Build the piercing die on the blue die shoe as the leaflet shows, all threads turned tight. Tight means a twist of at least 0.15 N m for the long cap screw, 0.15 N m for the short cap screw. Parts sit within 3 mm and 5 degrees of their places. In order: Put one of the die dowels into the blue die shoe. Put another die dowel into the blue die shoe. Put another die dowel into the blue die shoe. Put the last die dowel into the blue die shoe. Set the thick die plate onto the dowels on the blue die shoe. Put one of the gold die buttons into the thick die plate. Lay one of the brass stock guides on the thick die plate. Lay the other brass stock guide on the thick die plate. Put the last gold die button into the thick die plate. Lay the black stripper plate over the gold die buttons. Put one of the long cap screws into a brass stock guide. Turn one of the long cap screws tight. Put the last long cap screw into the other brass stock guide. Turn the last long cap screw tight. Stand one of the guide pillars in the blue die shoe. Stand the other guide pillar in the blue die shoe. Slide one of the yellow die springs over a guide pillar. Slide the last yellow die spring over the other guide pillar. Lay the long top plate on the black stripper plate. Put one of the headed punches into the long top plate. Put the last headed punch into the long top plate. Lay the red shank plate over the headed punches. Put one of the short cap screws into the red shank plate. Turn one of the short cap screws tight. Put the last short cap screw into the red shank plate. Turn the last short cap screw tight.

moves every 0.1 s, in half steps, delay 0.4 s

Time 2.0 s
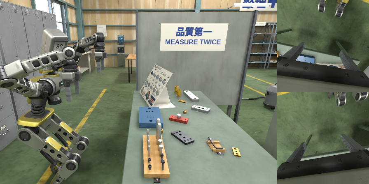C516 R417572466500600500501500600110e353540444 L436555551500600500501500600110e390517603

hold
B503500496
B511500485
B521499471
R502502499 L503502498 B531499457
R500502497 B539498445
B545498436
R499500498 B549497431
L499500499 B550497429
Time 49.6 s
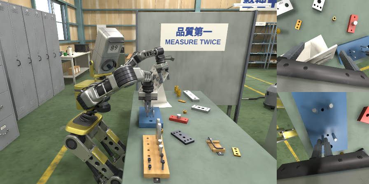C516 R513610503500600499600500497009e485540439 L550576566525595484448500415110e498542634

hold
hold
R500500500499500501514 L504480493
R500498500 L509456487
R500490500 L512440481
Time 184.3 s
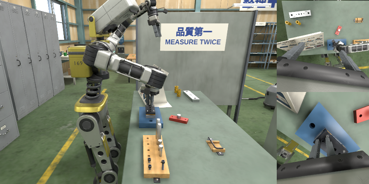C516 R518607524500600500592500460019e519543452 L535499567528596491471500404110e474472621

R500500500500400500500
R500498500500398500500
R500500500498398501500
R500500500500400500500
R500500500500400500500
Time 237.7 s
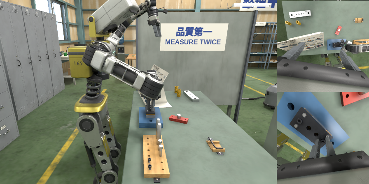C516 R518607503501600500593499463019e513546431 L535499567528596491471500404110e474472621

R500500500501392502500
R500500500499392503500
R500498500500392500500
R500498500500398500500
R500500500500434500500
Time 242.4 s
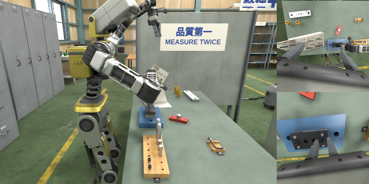C516 R518606503500600500511500401026e509554431 L535499567528596491471500404110e474472621

R506458451500504500500
R506456434500506500500
R507458419500506500500
R507468406500506500500
R508480399501506502500
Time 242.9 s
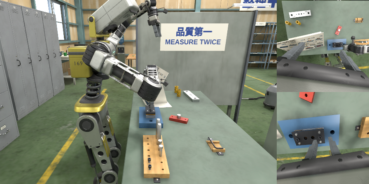C516 R519597497501600500510500400035e509550426 L535499567528596491471500404110e474472621

R509492397499506503500
R509498401498506501500
R508500410500506500500
R508500421500506500500
R507500431500506500500
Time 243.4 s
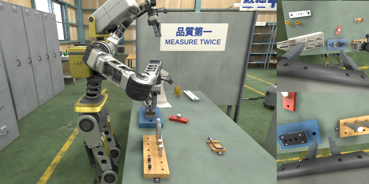C516 R521589471500600500504500400035e495541404 L535499567528596491471500404110e474472621

R505500443
R503500456498502501500
R502500471
R502500487500502500500
hold
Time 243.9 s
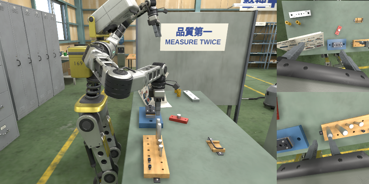C516 R522589450500600500499500400035e480534392 L535499567528596491471500404110e474472621

hold
R500522500
R501542502498500501500
R501544502
R501538502
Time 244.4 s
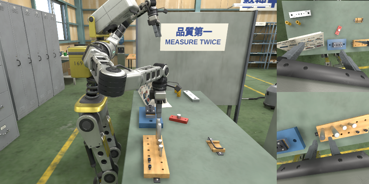C516 R523589447500600500498500400035e477533391 L535499567528596491471500404110e474472621

R498532501
R500524500
hold
R500502500
R500500500500500500466
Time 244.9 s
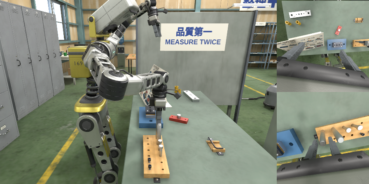C516 R523600447500600499498499400035e478537392 L535499567528596491471500404110e474472621

hold
hold
hold
hold
hold
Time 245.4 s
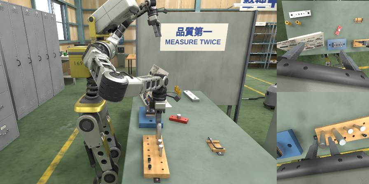C516 R523601447500600500498500400020e478537392 L535499567528596491471500404110e474472621

R500492500
R500482500
R500468500
R500458500
R501446502
R500436506
R498430524e521480505
R497432546
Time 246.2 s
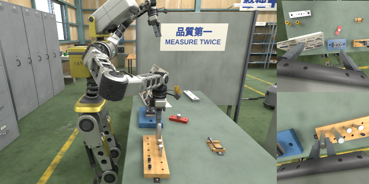C516 R523597447499600499498499400020e478536391 L535499567528596491471500404110e474472621

R497452573
R496474595
R496490606
R494496608502500499500e580516575
R494498608e577496578
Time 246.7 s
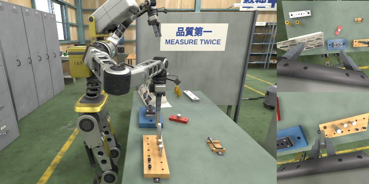C516 R523580454500600499498499400020e486533395 L535499567528596492471500404110e474472621

R496498608e572492587
R494498608e565488591
R494498608e557480594
R496498606e547488600
R494498606e536498600
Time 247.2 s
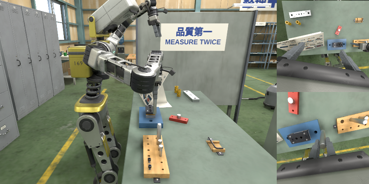C516 R521578483500600499498499400020e509535417 L535499567528596492471500404110e474472621

R494498606
R495500604
R496506595
R496512582
R496524561
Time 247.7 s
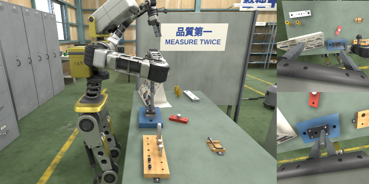C516 R520578513500600500498500400020e521533445 L535499567528596492471500404110e474472621

R500534540
R501536521
R501534508
R501528502
R500520500
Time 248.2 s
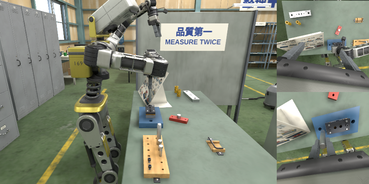C516 R519582535500600500498500400020e522535464 L535499567528596492471500404110e474472621

hold
hold
R499498498
hold
hold
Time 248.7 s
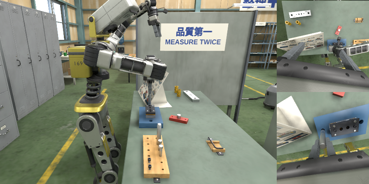C516 R519590537500600500498500400020e521538465 L535499567528596491471500404110e474472621

hold
R500500500
R500506500
R498510501
R498510501
R499508503
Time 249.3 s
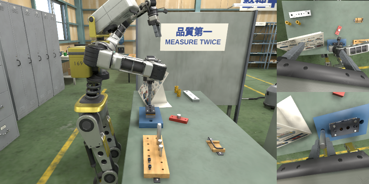C516 R519590537500600500498500400020e521538465 L535499567528596491471500404110e474472621

R501508502501500502500
R500510500
R499510498
R500510500
R500510500
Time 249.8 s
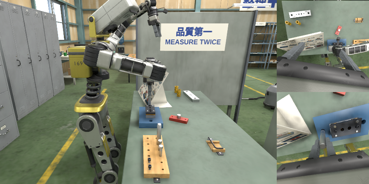C516 R519593537499600500498500400020e520540465 L535499567528596491471500404110e474472621

R500508500
R498508501
R498510501
R500510500
R500510500
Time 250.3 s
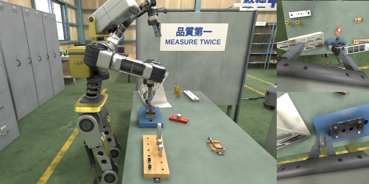C516 R519596537499600500498500400020e520541465 L535499567528596491471500404110e474472621

R500510500
R500508500
hold
hold
R500498500
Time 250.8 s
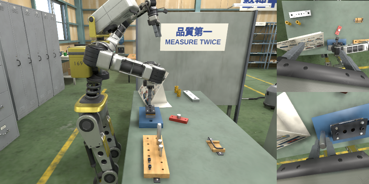C516 R519600537499600500498500400020e519543465 L535499567528596491471500404110e474472621

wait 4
R500502500500500500513
hold
hold
R498502501
R498494501
R500478500
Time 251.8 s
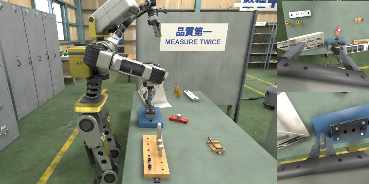C516 R519600537499600500498500400032e519543465 L535499567528596491471500404110e474472621

R502462499
R500450500
R500452487
R501468461
R503478437
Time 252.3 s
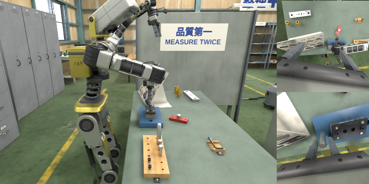C516 R519597537499600500498500400033e520541465 L535499567528596491471500404110e474472621

R504480422
R502478412
R503478403
R504484399
R503490397
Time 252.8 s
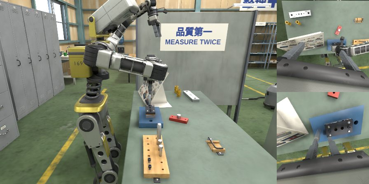C516 R519587527499600500498500400033e521537453 L535499567528596491471500404110e474472621

R503494397
R503498397
R504500394
R504500394499502498500
R502502395
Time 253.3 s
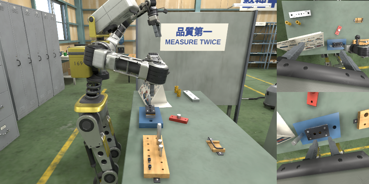C516 R520582500499600501498501400033e514534425 L535499567528596491471500404110e474472621

R503504397498500501500
R504508399
R504512399
R504516405
R503520414
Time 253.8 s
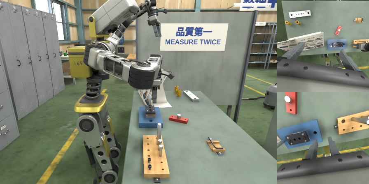C516 R521583471500600501497501400033e495531401 L535499567528596491471500404110e474472621

R503520427
R503518437
R503514450
R500510460
R501506474499500498500
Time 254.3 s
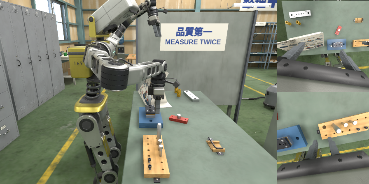C516 R521587445500600500497500400033e475528389 L535499567528596491471500404110e474472621

R500504489
hold
hold
hold
R501520502
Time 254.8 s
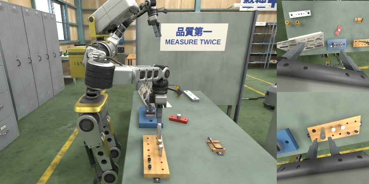C516 R522590434500600500497500400033e468526386 L535499567528596491471500404110e474472621

R503538501
R503542501501500502500
R503536503
R503530501
R501522502
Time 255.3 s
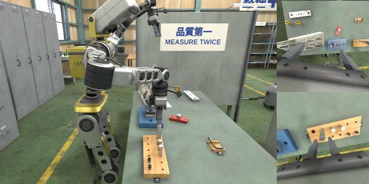C516 R522594434500600500497500400033e469527387 L535499567528596491471500404110e474472621

R500512500
hold
R500500500
R500498500500500500468
hold
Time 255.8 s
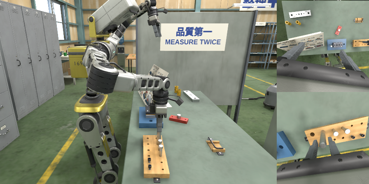C516 R522601435499600500497500400033e470530388 L535499567528596491471500404110e474472621

hold
hold
hold
hold
R500492500
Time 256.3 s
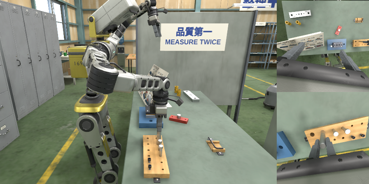C516 R522601435499600500497500400020e470529388 L535499567528596491471500404110e474472621

R500482500
R503468501
R501462504
R498466524e511490502
R495476546e529500511
R494482566e541506515
R492484577
R493486587
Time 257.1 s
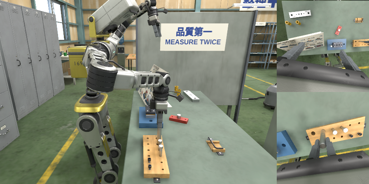C516 R522594437500600500497500400020e471528387 L535499567528596492471500404110e474472621

R492492594
R492494596
R491496593
R493498586
R493500575
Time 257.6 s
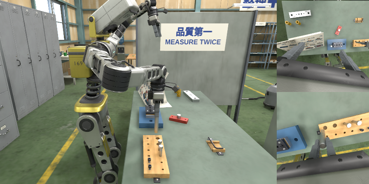C516 R521590456499600500497500400020e487532395 L535499567528596492471500404110e474472621

R495500561
R495498551
R496498542e528502537
R498498535e524498530
R497498527
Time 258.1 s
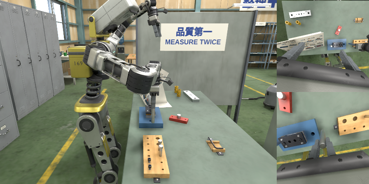C516 R519590479500600500497500400020e503537410 L535499567528596492471500404110e474472621

R497498520
hold
hold
hold
R500502500
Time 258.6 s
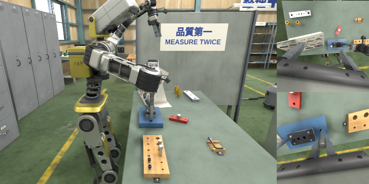C516 R518590489500600500497500400020e509538418 L535499567528596491471500404110e474472621

R498506501
R497508499
R499510498
R499510498
R500510500
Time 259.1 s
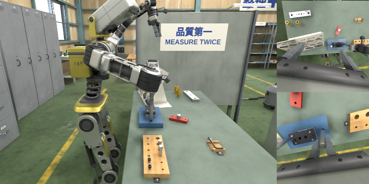C516 R518591490500600500497500400020e509539418 L535499567528596491471500404110e474472621

R500508500
R500508500
R500510500
R500510500
R500510500
